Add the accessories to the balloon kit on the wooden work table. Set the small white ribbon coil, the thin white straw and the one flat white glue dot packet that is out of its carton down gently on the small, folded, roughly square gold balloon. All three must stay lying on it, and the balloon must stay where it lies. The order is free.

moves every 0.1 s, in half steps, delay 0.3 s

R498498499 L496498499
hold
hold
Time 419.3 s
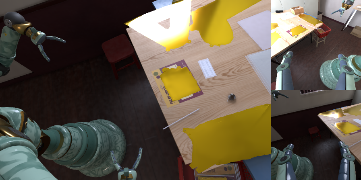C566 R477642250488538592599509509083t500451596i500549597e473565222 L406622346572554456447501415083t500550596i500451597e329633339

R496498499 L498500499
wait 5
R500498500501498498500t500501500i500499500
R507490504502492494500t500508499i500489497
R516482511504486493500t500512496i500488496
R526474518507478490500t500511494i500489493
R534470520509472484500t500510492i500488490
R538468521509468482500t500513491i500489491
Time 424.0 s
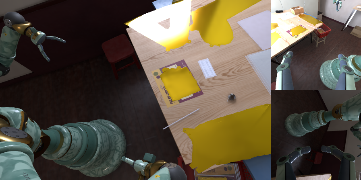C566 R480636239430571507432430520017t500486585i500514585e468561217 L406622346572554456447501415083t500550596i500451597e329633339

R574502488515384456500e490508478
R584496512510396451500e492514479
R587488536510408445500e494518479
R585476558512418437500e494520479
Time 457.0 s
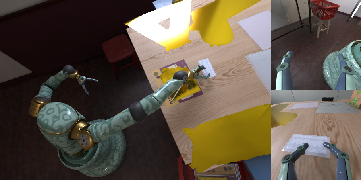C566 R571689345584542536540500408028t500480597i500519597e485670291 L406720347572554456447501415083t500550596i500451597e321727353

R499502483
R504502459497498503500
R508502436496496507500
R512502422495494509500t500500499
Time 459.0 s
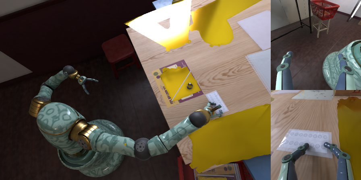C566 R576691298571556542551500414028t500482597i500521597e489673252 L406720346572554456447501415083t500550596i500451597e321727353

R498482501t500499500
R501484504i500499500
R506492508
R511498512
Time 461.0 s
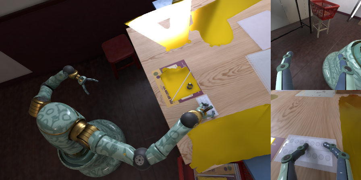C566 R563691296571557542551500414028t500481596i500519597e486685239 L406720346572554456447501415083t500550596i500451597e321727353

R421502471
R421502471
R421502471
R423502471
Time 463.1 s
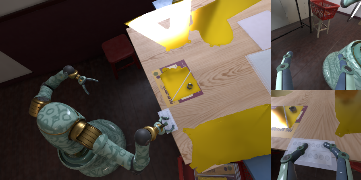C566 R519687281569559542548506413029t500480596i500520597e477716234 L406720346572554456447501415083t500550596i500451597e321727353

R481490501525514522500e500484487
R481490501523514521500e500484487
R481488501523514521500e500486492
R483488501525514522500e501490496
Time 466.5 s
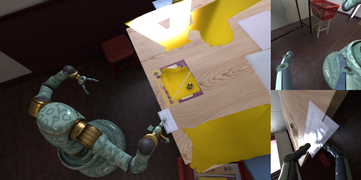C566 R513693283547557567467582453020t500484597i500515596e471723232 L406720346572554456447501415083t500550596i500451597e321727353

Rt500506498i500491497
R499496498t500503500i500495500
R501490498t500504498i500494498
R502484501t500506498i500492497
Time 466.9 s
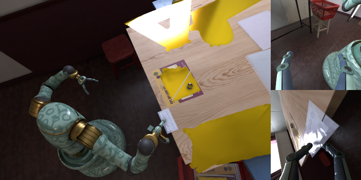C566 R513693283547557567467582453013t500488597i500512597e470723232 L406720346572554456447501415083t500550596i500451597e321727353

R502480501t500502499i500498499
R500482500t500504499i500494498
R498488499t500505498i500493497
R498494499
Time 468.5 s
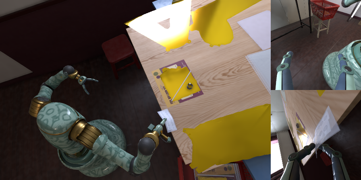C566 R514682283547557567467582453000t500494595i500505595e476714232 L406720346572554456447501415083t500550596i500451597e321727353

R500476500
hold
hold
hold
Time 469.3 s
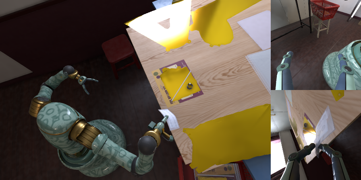C566 R515674284547557567467582453000t500494595i500505595e480706233 L406720346572554456447501415083t500550596i500451597e321727353

hold
hold
hold
hold
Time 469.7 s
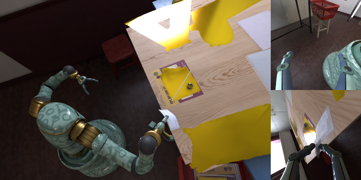C566 R515674284547557567467582453000t500494595i500505595e480706233 L406720346572554456447501415083t500550596i500451597e321727353

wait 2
R500498523500506500500
R502498549500512500500
R505498574501518498500
R507498590501522498500
R507498596501524498500
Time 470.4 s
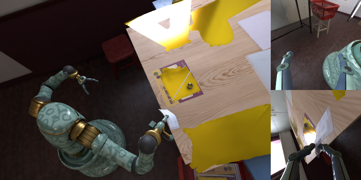C566 R516674287549557566466582454000t500494595i500505595e481704233 L406720346572554456447501415083t500550596i500451597e321727353

R507498596500524500500
R509498598502524501500
R509496598502524499500
R507496598501524498500
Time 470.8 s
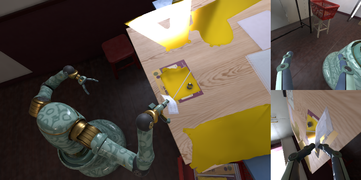C566 R518674306559557557459582460000t500494595i500505595e485689236 L406720346572554456447501415083t500550596i500451597e321727353

R507498596501522498500e503404584
R508504588502522501500e498426591
R507510577502518501500e496450584
R502524549499512502500e499478560
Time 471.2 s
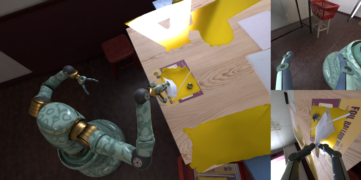C566 R520674327569556546454583468000t500494595i500505595e486667250 L406720346572554456447501415083t500550596i500451597e321727353

R500538521
R499536504499502504500
R498530499496500507500
R497526497495500509500
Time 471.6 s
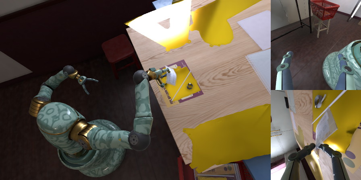C566 R521678341573557538449582474000t500494595i500505595e486661262 L406720347572554456447501415083t500550596i500451597e321727353

R497522497495500509500
R497512497
hold
hold
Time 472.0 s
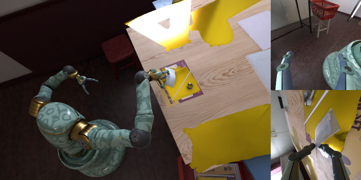C566 R521685341570562536445579472000t500494595i500505595e487662262 L406720346572554456447501415083t500550596i500451597e321727353

R499498498
hold
Rt500502499i500496498
Rt500497501i500502501
Rt500494501i500506501
Rt500494501i500507501
Ri500505501
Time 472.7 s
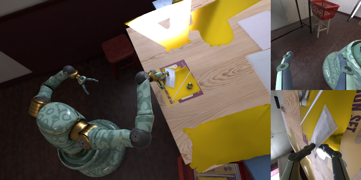C566 R521686341569563535444578471001t500494595i500505595e487662262 L406720346572554456447501415083t500550596i500451597e321727353

hold
R493490496
R487480494t500494500i500507500
R482474491t500482500i500519500
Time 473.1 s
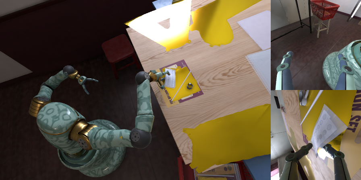C566 R521686341569563535444578471013t500488596i500511596e487662262 L406720346572554456447501415083t500550596i500451597e321727353

R476472489
R462464481
R448454472
R441448468
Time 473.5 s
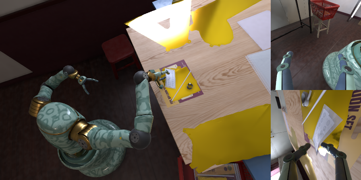C566 R518682340569563535444578471034t500477597i500521597e486661261 L406720346572554456447501415083t500550596i500451597e321727353

R440450470
R447458474
R460466480
R479480488
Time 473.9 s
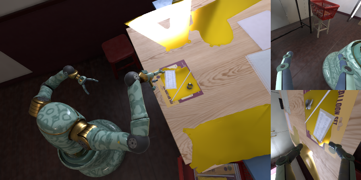C566 R508673334569563535444578471050t500470596i500530597e484658257 L406720346572554456447501415083t500550596i500451597e321727353

R491492495
hold
hold
hold
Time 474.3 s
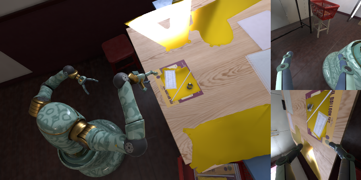C566 R501667331569563535444578471050t500470596i500530597e483656255 L406720346572554456447501415083t500550596i500451597e321727353

hold
hold
hold
hold
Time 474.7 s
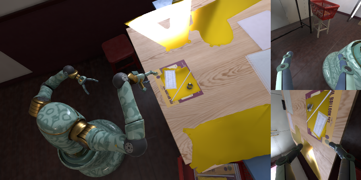C566 R501667331569563535444578471050t500470596i500530597e483656255 L406720346572554456447501415083t500550596i500451597e321727353

hold
hold
hold
hold
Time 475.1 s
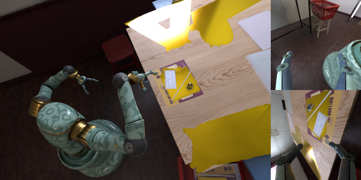C566 R501667331569563535444578471050t500470596i500530597e483656255 L406720346572554456447501415083t500550596i500451597e321727353

done
